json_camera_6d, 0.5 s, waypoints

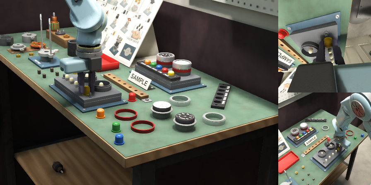R -136 -15 1266, -3 93 36, -84 17 -51, 18. Camera 496, 3 -93 -36
{"arm": {"position": [-0.136, -0.015, 1.266], "rotation": [0.535, 0.318, -0.782, -0.844, 0.168, -0.509], "gripper": 0.018}}

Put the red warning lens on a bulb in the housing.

{"arm": {"position": [-0.134, -0.019, 1.265], "rotation": [0.536, 0.318, -0.782, -0.844, 0.168, -0.509], "gripper": 0.033}}
